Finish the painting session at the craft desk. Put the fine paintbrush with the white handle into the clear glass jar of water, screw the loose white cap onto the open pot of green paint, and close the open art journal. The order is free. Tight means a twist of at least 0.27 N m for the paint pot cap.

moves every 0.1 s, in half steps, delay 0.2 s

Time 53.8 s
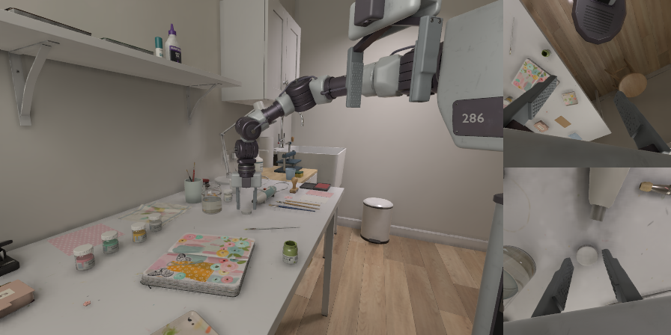C511 R496583473500600500600500501050e546474474 L548493342500600500531500405104e596391305

R504510498
R502510498
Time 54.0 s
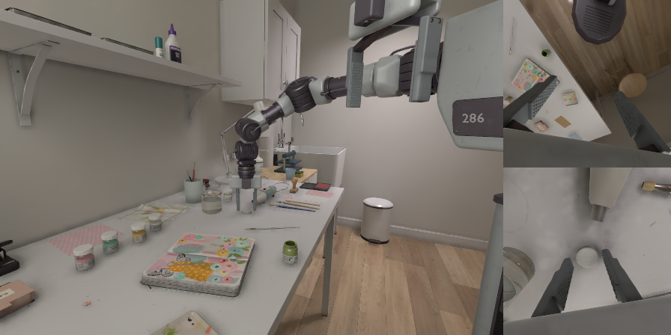C511 R496584473500600500600500501050e545475474 L548493342500600500531500405104e596391305

R502510498
R502510498
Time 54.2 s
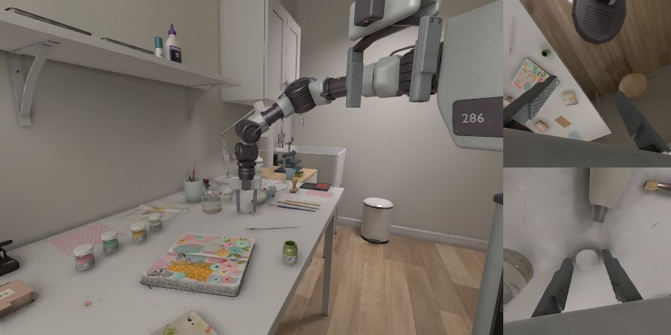C511 R496586473500600500600500501050e545476473 L548493342500600500531500405104e596391305

R504510498
R502498498
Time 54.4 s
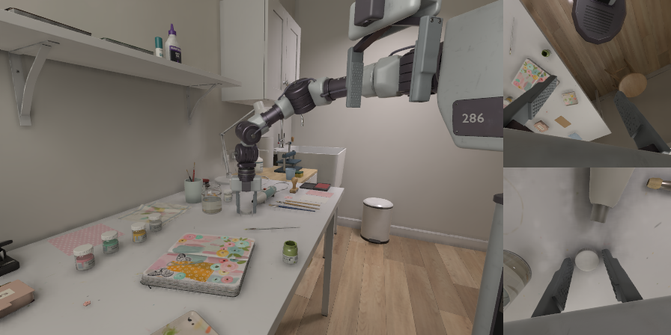C511 R496587473500600500600500501050e545476473 L548493342500600500531500405104e596391305

hold
hold
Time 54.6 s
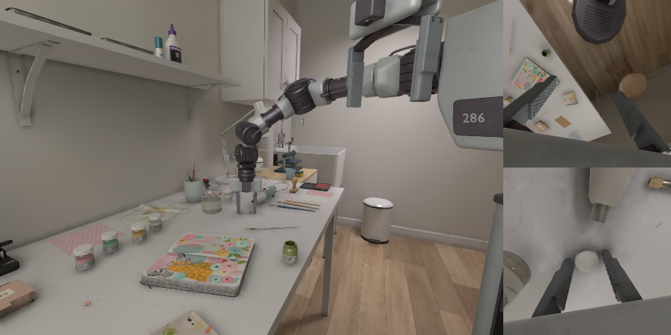C511 R496587473500600500600500501049e544476473 L548493342500600500531500405104e596391305

R504498500
hold
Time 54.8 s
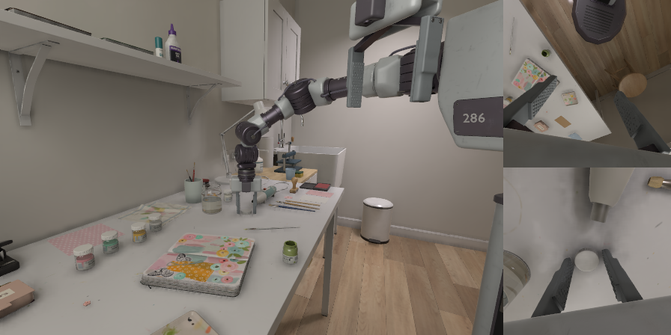C511 R496587473500600500600500501049e545476473 L548493342500600500531500405104e596391305

hold
R504498500500500500460
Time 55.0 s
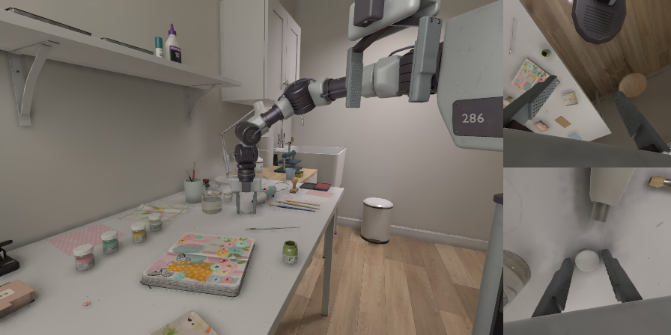C511 R496587473500600500600500501050e545476473 L548493342500600500531500405104e596391305

R504498500500500502460
R504498500502500502460
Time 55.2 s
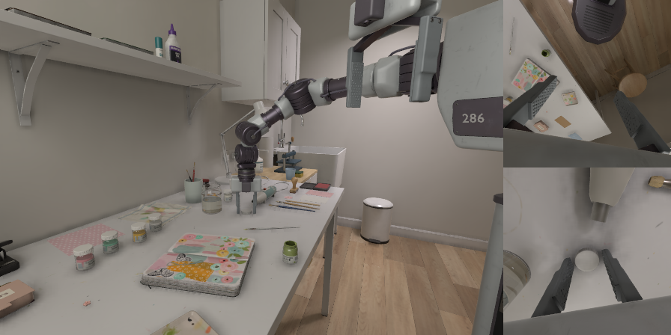C511 R496587473500600500600500501048e545476473 L548493342500600500531500405104e596391305

R502496498502500500460
R500496498500500500462
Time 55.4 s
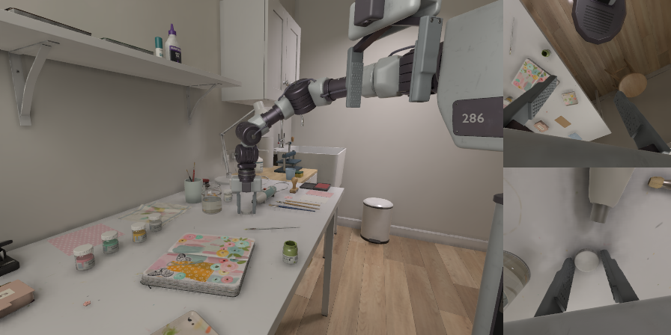C511 R496587473499600501600501501037e545476474 L548493342500600500531500405104e596391305

hold
hold
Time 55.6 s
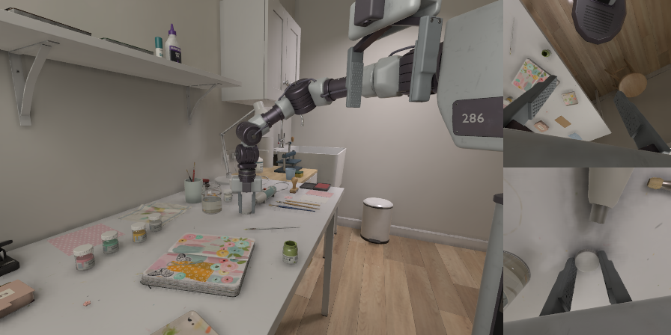C511 R496587473500600501600500501037e545476473 L548493342500600500531500405104e596391305

hold
R506476488500484500500 L496528514512488500460e460526470
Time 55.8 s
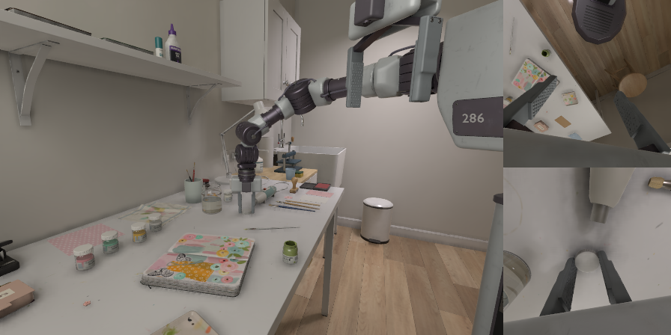C511 R496587473500600500600500501036e545476473 L548493342500600500531500405104e596391305

R512456476500464500500 L490558530524474502460e432550444
R518456456500434500500 L482588544536460500460
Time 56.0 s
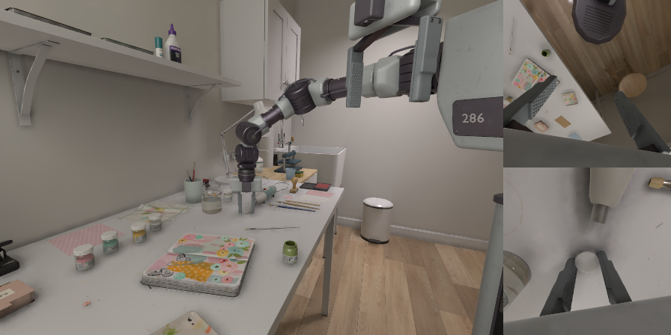C511 R496586473499600500600501503036e545476474 L547494343500600501533501406103e595392304

R522472442502412500500 L476600550544452498464
R526484434502398498500 L474606558548448496500
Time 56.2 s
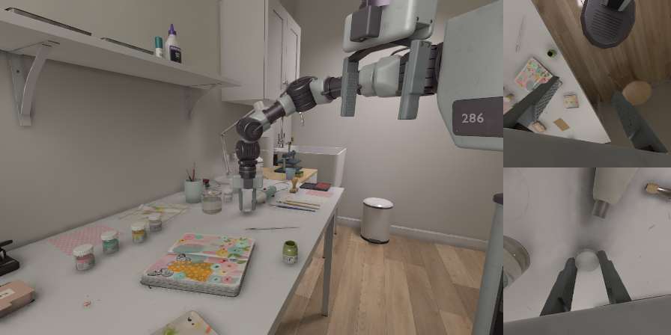C511 R497581469499600500598501522036e547473476 L546502347499599512544511411087e586398297

R526484432500394498500 L474608560548448492500
R528484432500392498500 L474608560550450488500e416630442
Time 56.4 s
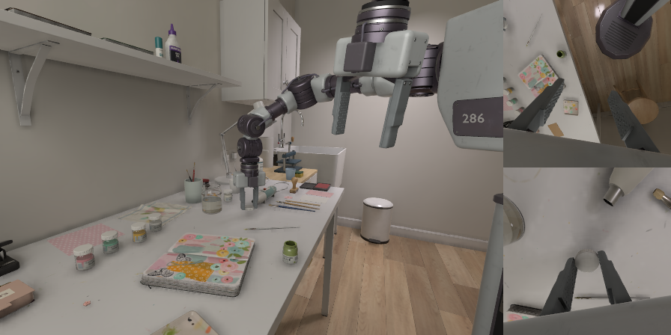C511 R500580461500600501580500560036e547471476 L542515354497595530562526426065e578407290

R528484432500392500500e498504498 L474606558550452486500e424646442
R526484432500392500500 L476604556550454482500e436660444
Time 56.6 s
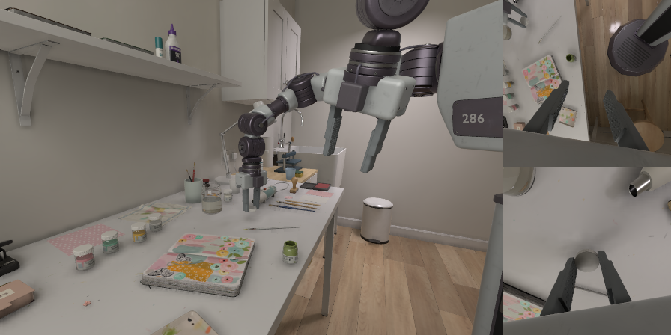C511 R502578455500600501555500584036e547470476 L539525360495590544574533442060e569419284

R528486432500392498500 L476604556550456478500e448678446
R526486430500392498500 L474604554552458474500e464688452
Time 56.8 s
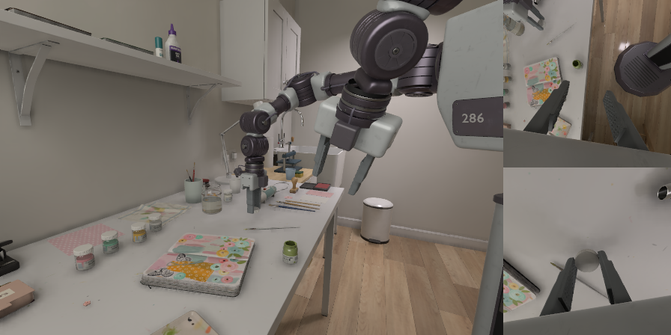C511 R504577450499600501531500595036e547471476 L538533364493584554581536454060e563433279

R526484430500392500500 L472602552552460472500e480696464
R526484432500392500500 L472602554554464470500e496698476
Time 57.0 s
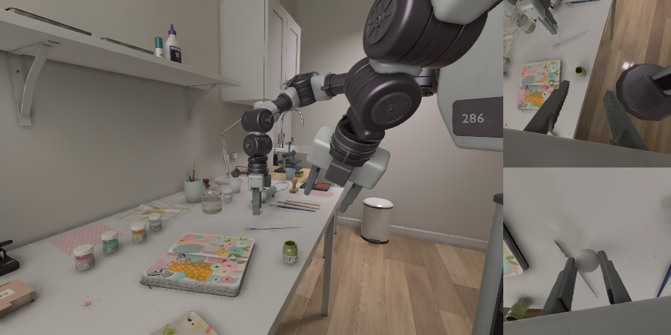C511 R506576444500600501496499600036e546470475 L535542369492575566589535472060e559450275

R528484434500392498500e478498478 L474600554554466468500e502626488
R528484432500394498500 L474598552552470466500e524694512
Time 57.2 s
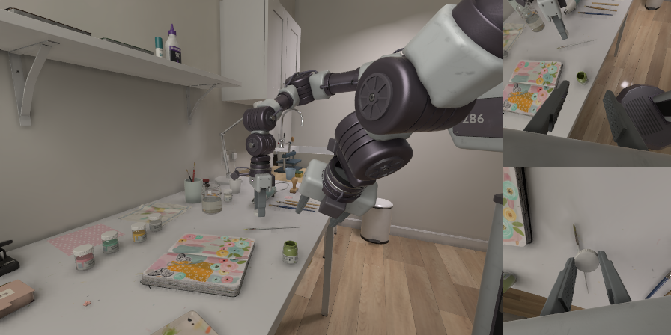C511 R509575437499600501461499592036e544469473 L532552374491564577595528488060e558469272

R528486432500394498500 L476594550550474466500
R526486432500392500500 L480582538544480470500
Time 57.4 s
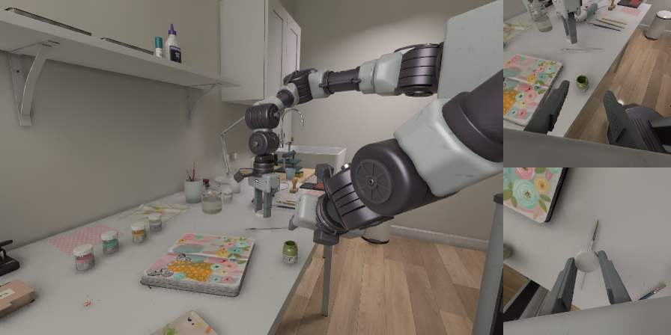C511 R512573430500600500425500567036e542469471 L529564381489548587599515505060e559483274

R526484430500392500500 L486554524532486480500
R526486432500392498500 L492528512518492488500
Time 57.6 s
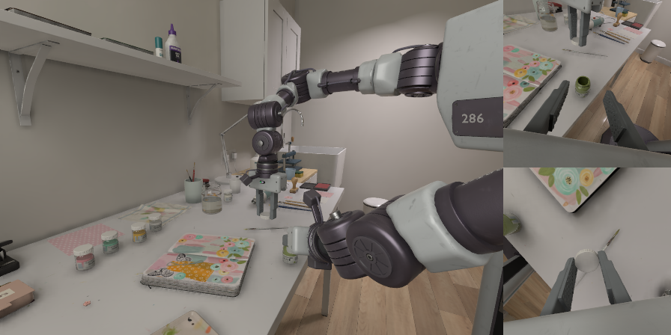C511 R513572425500600500410499545036e540468468 L528570384488539591599506511060e564502276

R526484432500392498500 L498512506
R526484432500394498500e464486452
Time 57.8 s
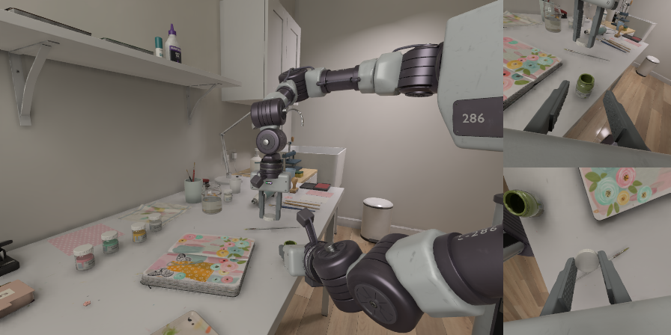C511 R516571418500600500401500510036e537467465 L527574385487533593599500514060e566509278

R528484432500394500500e464484446
R526486432500392500500
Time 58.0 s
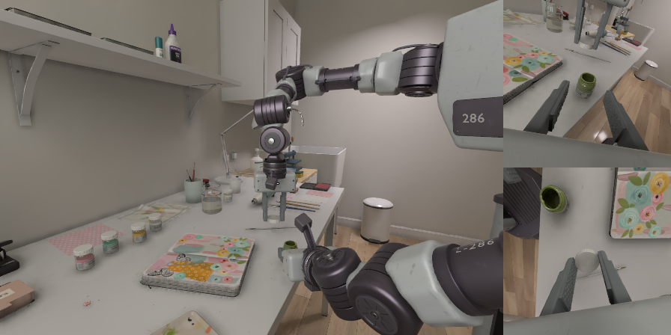C511 R518569410500600500406500467036e533466460 L526574386487533594599499514060e567510278

R526486432500392500500
R526486432500394498500
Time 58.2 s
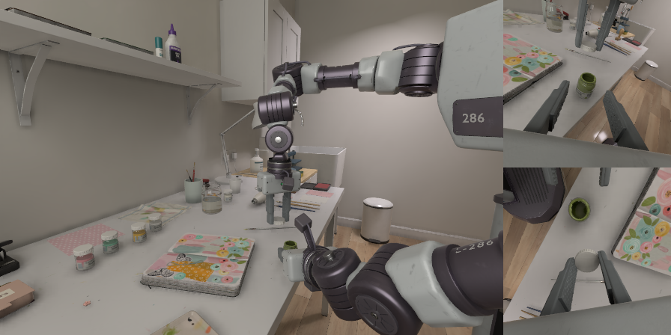C511 R520568406500600500418500443036e530465455 L526574385486533594599500515060e567510278

R526486436500400498500
R522488448498418500500e478486446
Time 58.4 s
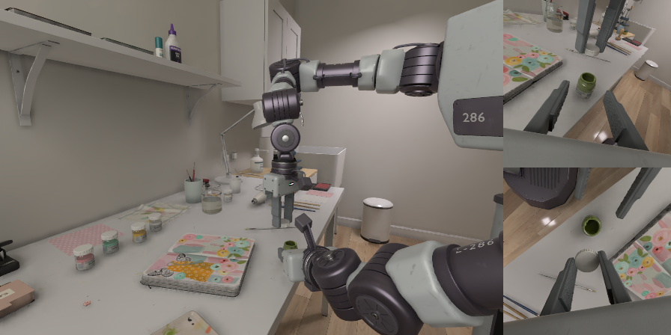C511 R522567399500600500442500418036e527464450 L526574385486533594599500515060e567510278

R516490462498440500500e486488464
R510494480500466500500
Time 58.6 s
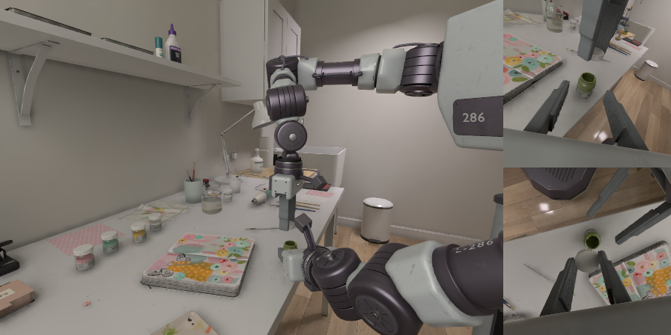C511 R524566394500600500468500405036e525463444 L526574385486533594599500514060e567510278

hold
R502498498500498500500
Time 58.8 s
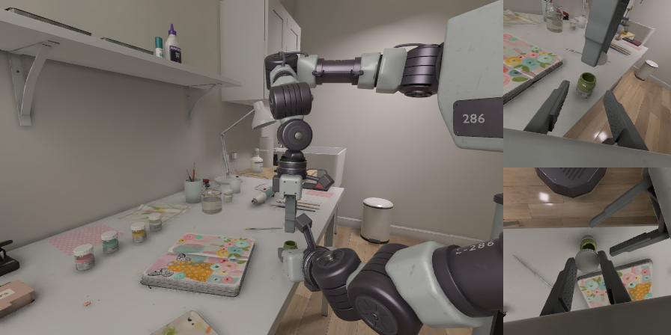C511 R525566391500600500482500402036e524462442 L526574385486533594599500515060e566510278

hold
hold
